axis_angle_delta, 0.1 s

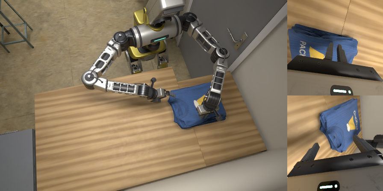R 421 -68 155, 17 68 -71, 24 67 70, 110. L 605 100 142, 17 -2 -98, -13 -99 0, 14. Base. Camera 748 -375 1223, -34 16 -93, 36 93 3

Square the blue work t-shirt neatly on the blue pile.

right position: 0.0 0.0 0.0
left position: -0.8 -0.8 -2.1; rotation: 0.01 0.02 1.00 3.4
base: 0.0 0.0 0.0
